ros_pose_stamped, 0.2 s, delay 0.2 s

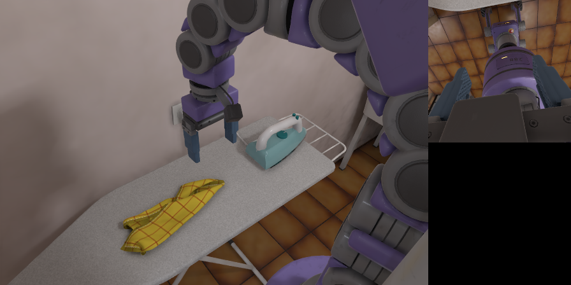R 380 37 1315, -8 -1 -100, 3 -100 1, 83. Base. Camera -17 325 1782, 59 -43 -68, -58 -81 1
pose: {position: {x: 0.3805, y: 0.0369, z: 1.3145}, orientation: {x: 0.999, y: 0.015, z: -0.039, w: 0.006}}
gripper: {position: 0.0833}
base: {forward: 0.0000, left: 0.0000, turn_left: 0.000}

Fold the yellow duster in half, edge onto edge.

pose: {position: {x: 0.4183, y: 0.0518, z: 1.2437}, orientation: {x: 0.991, y: -0.130, z: -0.031, w: 0.002}}
gripper: {position: 0.0736}
